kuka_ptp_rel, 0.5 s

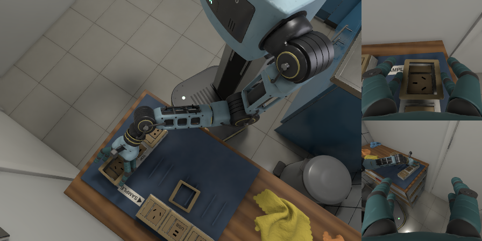R joints -11 43 53 133 -71 93 -121, 359 -300 408, 52 70 -49, 82 -57 5, 112, tips 19 -66 131, 19 66 131, -19 66 131, -19 -66 131. L joints 12 1 -24 87 -34 -59 142, 603 162 85, 77 26 -58, 32 -95 0, 98, tips 19 57 131, 19 -57 131, -19 -48 133, -19 48 133. Torso joints 736. Base. Camera 463 343 987, -15 -23 -96, -86 51 2

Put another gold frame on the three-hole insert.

R: PTP_REL {A1 0.00, A2 0.01, A3 -0.01, A4 -0.05, A5 0.00, A6 0.00, A7 -0.03}
L: PTP_REL {A1 -0.02, A2 0.12, A3 0.15, A4 -0.05, A5 0.14, A6 0.17, A7 -0.08}
L: GRIP(98.7)
